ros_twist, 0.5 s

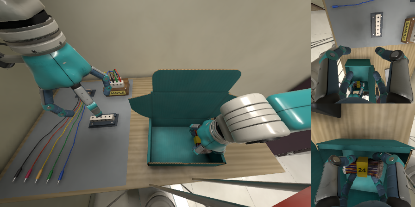R 208 -210 69, 13 -5 -99, -46 88 -11, 53, tips 0 -30 123, 36 0 123, 0 36 123, -32 0 123. L 339 85 244, 0 1 -100, 88 47 1, 73, tips 0 43 123, 43 0 124, 0 -43 124, -44 0 123. Base. Head -17 53. Camera 147 -22 438, 57 -18 -80, -30 -95 0

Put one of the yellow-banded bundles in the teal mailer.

right_twist: {linear: {x: 0.001, y: 0.001, z: -0.085}, angular: {x: 0.00, y: 0.00, z: 0.00}}
right_gripper: {position: 0.055}
right_thumb: {thumb_x: 0.000, thumb_y: -0.029, thumb_z: 0.009}
right_index: {index_x: 0.038, index_y: 0.004, index_z: 0.008}
right_middle: {middle_x: 0.006, middle_y: 0.040, middle_z: 0.010}
right_ring: {ring_x: -0.042, ring_y: 0.004, ring_z: 0.014}
left_twist: {linear: {x: -0.001, y: 0.000, z: 0.000}, angular: {x: 0.00, y: 0.00, z: 0.00}}
left_gripper: {position: 0.073}
left_thumb: {thumb_x: 0.000, thumb_y: 0.000, thumb_z: 0.000}
left_index: {index_x: 0.000, index_y: 0.000, index_z: 0.000}
left_middle: {middle_x: 0.000, middle_y: 0.000, middle_z: 0.000}
left_ring: {ring_x: 0.000, ring_y: 0.000, ring_z: 0.000}
cmd_vel: {linear: {x: 0.000, y: 0.000}, angular: {z: 0.000}}
head: {pan: 0.00, tilt: 0.00}
